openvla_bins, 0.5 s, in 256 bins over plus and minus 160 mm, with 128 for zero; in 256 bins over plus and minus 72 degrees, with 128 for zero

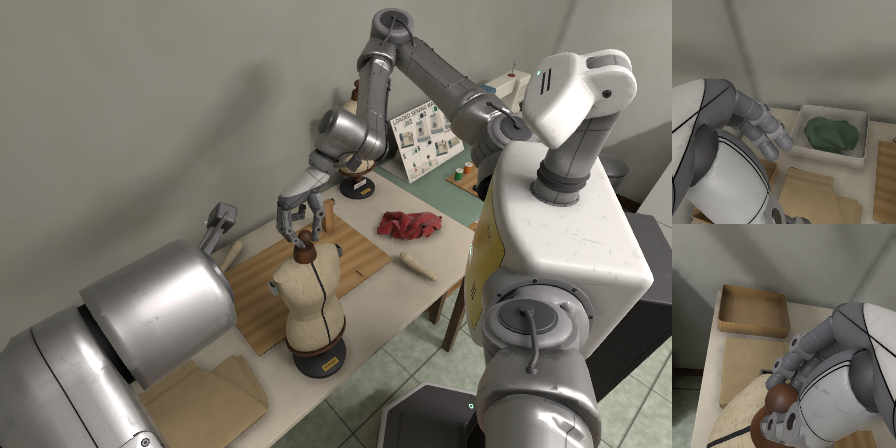R -63 28 801, 13 88 45, -95 23 -20, 19, tips 16 33 135, 27 67 135, 7 69 136, -11 44 71. L -192 104 472, 12 38 92, 97 13 -19, 61, tips 12 -13 134, 25 -89 135, 7 -89 136, -11 -44 71. Base. Camera 1063, -3 -73 -69

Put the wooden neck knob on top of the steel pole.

129 127 128 129 141 141 9 128 128 128 128 128 128 128 128 128 128 128 128 128 129 127 128 128 128 149 128 128 128 128 128 128 128 128 128 128 128 128 128 128 128
